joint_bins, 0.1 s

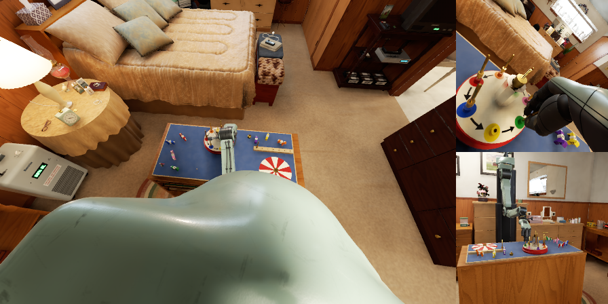R joints -25 8 93 -11 -64 8, 592 216 864, 6 -8 -99, 96 27 4, 0, tips 19 45 148, 31 63 150, 8 66 149, -13 52 68. Torso joints 732. Base. Head 21 62. Camera 69 24 1696, 45 17 -88, 37 -93 0

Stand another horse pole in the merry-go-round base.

128 128 128 128 128 128 0 128 128 128 128 128 128 128 128 128 128 128 128 128 128 128 128 128 128
